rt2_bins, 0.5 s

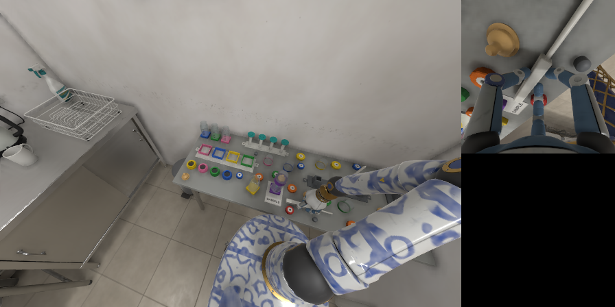R 357 -96 821, 0 11 -99, -100 -2 0, 26, tips 0 -23 147, 18 11 147, -16 10 147. Base. Camera 10 174 1592, 56 19 -80, 32 -95 0

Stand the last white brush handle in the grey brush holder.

0 128 128 137 124 129 128 243 128 133 126 122 125 125 131 126 126 128 128 128
